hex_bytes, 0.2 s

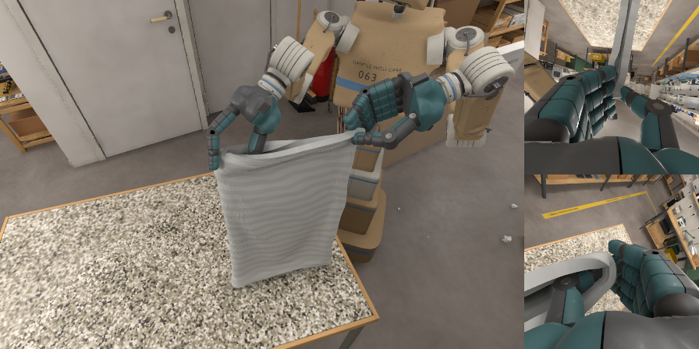R -109 477 488, -62 59 -52, -77 -58 27, 0, tips 0 -20 179, 43 4 183, 14 4 183, -14 4 183, -43 4 183. L 208 450 548, -89 46 -9, 18 15 -97, 1, tips 0 24 180, 43 -2 183, 14 -2 183, -14 -2 183, -43 -2 183. Camera 1049, -2 74 68, 100 3 0

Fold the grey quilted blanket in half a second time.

61E7FF82B85C7BD82AFFF80080080080080080080080080080080080080080080094A6D28CB9398FA7C5FFF800800800800800800800800800800800800800800800
